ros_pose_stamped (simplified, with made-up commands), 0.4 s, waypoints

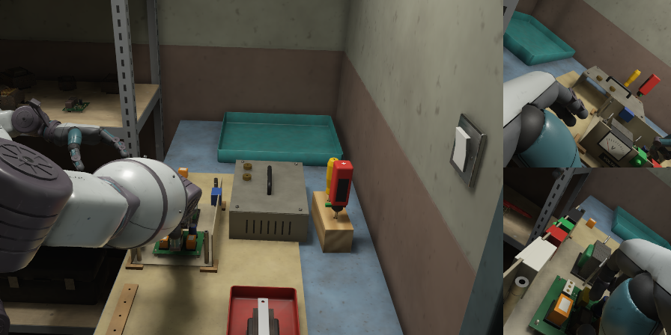R 487 -292 860, 9 13 -99, 55 82 16, 20, tips 24 30 133, 25 86 135, 9 54 93. L 417 44 936, 7 -92 -39, -100 -7 0, 105, tips 21 5 153, 30 -121 155, 6 -121 154. Base. Camera 76 -1203 1549, 50 74 -45, 84 -54 3
right_pose: {position: {x: 0.4866, y: -0.2916, z: 0.8596}, orientation: {x: 0.293, y: 0.953, z: 0.077, w: 0.026}}
right_gripper: {position: 0.0201}
right_thumb: {thumb_x: 0.0240, thumb_y: 0.0299, thumb_z: 0.1332}
right_index: {index_x: 0.0253, index_y: 0.0865, index_z: 0.1350}
right_middle: {middle_x: 0.0087, middle_y: 0.0543, middle_z: 0.0933}
left_pose: {position: {x: 0.4173, y: 0.0439, z: 0.9359}, orientation: {x: 0.611, y: -0.568, z: 0.404, w: 0.376}}
left_gripper: {position: 0.1055}
left_thumb: {thumb_x: 0.0214, thumb_y: 0.0050, thumb_z: 0.1531}
left_index: {index_x: 0.0299, index_y: -0.1210, index_z: 0.1547}
left_middle: {middle_x: 0.0057, middle_y: -0.1208, middle_z: 0.1545}
base: {forward: 0.0000, left: 0.0000, turn_left: 0.000}

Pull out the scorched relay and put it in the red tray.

right_pose: {position: {x: 0.4868, y: -0.2917, z: 0.8457}, orientation: {x: 0.293, y: 0.953, z: 0.076, w: 0.026}}
right_gripper: {position: 0.0205}
right_thumb: {thumb_x: 0.0238, thumb_y: 0.0291, thumb_z: 0.1333}
right_index: {index_x: 0.0251, index_y: 0.0864, index_z: 0.1344}
right_middle: {middle_x: 0.0087, middle_y: 0.0544, middle_z: 0.0936}
left_pose: {position: {x: 0.4172, y: 0.0440, z: 0.9361}, orientation: {x: 0.611, y: -0.568, z: 0.404, w: 0.376}}
left_thumb: {thumb_x: 0.0214, thumb_y: 0.0045, thumb_z: 0.1537}
left_middle: {middle_x: 0.0049, middle_y: -0.1210, middle_z: 0.1544}
base: {forward: -0.0004, left: 0.0000, turn_left: 0.000}
